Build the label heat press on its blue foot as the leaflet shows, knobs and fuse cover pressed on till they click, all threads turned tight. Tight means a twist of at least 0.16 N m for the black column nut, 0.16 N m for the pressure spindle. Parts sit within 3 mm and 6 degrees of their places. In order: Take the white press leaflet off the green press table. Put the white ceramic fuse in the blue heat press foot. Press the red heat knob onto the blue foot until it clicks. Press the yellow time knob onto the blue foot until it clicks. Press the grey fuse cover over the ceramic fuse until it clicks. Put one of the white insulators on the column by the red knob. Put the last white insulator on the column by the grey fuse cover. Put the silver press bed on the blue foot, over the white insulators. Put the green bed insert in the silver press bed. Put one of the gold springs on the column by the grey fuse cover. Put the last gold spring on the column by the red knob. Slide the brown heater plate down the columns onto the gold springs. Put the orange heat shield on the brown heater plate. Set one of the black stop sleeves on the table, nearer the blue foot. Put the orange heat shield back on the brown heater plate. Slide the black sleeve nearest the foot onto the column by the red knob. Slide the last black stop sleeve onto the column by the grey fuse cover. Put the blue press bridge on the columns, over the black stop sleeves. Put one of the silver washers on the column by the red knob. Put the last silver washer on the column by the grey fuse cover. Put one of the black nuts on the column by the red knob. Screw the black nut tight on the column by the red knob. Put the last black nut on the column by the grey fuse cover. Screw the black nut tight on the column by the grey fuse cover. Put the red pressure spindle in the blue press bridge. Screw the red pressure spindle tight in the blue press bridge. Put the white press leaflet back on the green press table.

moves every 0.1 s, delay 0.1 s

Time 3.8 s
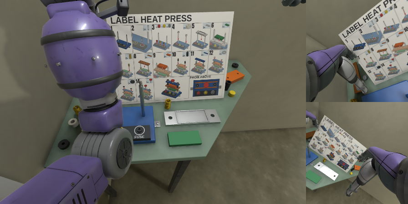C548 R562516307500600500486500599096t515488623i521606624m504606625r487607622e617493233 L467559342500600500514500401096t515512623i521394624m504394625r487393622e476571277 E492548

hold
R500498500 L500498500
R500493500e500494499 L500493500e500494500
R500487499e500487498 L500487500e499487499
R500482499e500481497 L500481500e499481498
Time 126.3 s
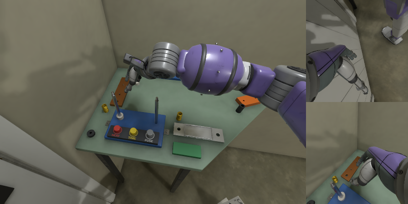C550 R477590348448586495491500600028t515517624i515576626m506544574r490540566e577557304 L428727178500576436527438426096t515512623i521394624m504394625r487393622e444602183 E484550

R512517550501500497500
R512522547501500497500
R512527545501500497500
R512530540501501497500
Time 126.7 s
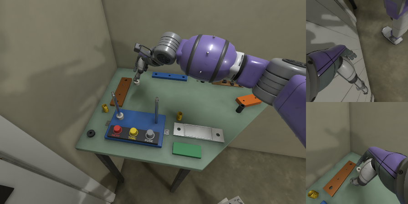C550 R483597369452588495490500600028t515517624i515576626m506544574r490540566e572555307 L428727178500576436527438426096t515512623i521394624m504394625r487393622e444602183 E484550

R512534536501501497500
R511534529501500497500
R510532521501500497500
R507522512
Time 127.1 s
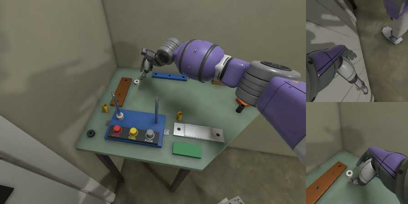C550 R488610385456590495490500600028t515517624i515576626m506544574r490540566e563557308 L428727178500576436527438426096t515512623i521394624m504394625r487393622e444602183 E484550

R503511504
hold
R500501500
hold
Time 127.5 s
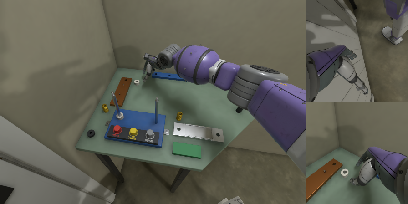C550 R490616388457590496491500600028t515517624i515576626m506544574r490540566e560559308 L428727178500576436527438426096t515512623i521394624m504394625r487393622e444602183 E484550

hold
R481506497
R465512495500500499500e469502503
R471515496
R489513499
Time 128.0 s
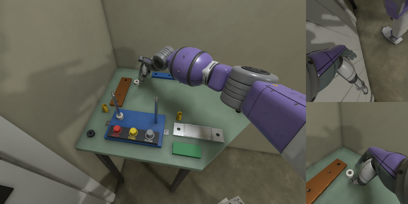C550 R483618387458591496491500600028t515517624i515576626m506544574r490540566e554560308 L428727178500576436527438426096t515512623i521394624m504394625r487393622e444602183 E484550

R500513500
R500511500
R500507500
hold
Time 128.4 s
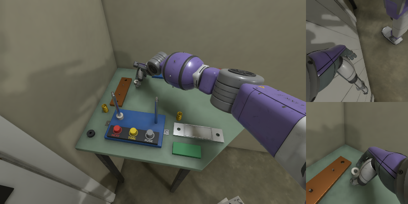C550 R480624387458591496491500600028t515517624i515576626m506544574r490540566e549562308 L428727178500576436527438426096t515512623i521394624m504394625r487393622e444602183 E484550

hold
hold
Rt500503500i500496500
Rt500509500i500491500
Rt500506500i500494500
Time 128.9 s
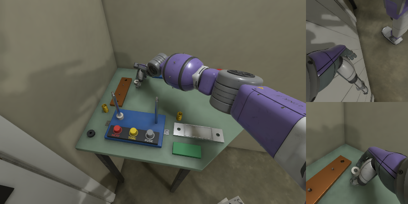C550 R480624387458591496491500600027t515517624i515576626m506544574r490540566e549562308 L428727178500576436527438426096t515512623i521394624m504394625r487393622e444602183 E484550

Rt500507499i500493499r500500499
Rt501514497i502486496m500500497r500500497
Rt502520495i503480494
Rt500498501i500501501m500500501r500500501
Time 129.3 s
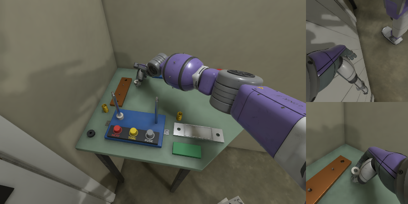C550 R480624387458591496491500600011t516528623i516565624m507543572r490541564e549562308 L428727178500576436527438426096t515512623i521394624m504394625r487393622e444602183 E484550

Rt500505499i500495499m500500501r500500501
Rt501513496i502487496m500500498r500500498
Rt501518494i502481493
Rm500500497r500500497
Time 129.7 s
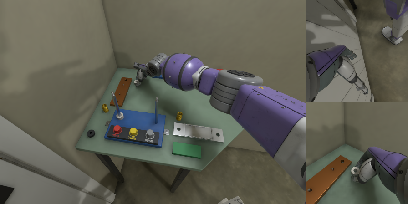C550 R480624387458591496491500600011t516528624i516565625m507543572r490541564e549562308 L428727178500576436527438426096t515512623i521394624m504394625r487393622e444602183 E484550

Rt501518495i502481494m500500497r500500497
Ri503481494m500500497
Rm500500497r500501497
Rt501519494m500500497r500501497
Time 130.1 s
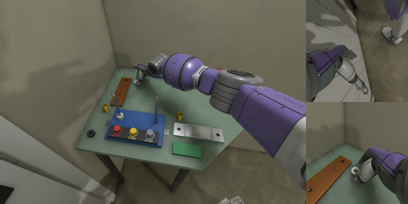C550 R480624387458591496491500600010t516528624i515564625m507544568r490541560e549562308 L428727178500576436527438426096t515512623i521394624m504394625r487393622e444602183 E484550

R500499500
R500491499500499500500m500500497r500501498
R501482497500497500500
R505470488500491500500
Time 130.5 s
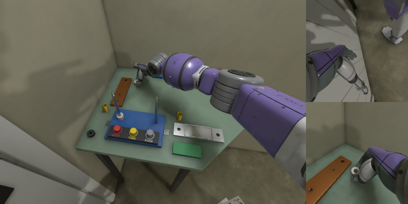C550 R480623386458591496490500600010t515528624i515563625m507544565r490542557e550562308 L428727178500576436527438426096t515512623i521394624m504394625r487393622e444602183 E484550

R509463476499486500500m500501499r500501499
R513460468500485500500
R514461464500486500500e545483496
R515463461499487500500e542482494
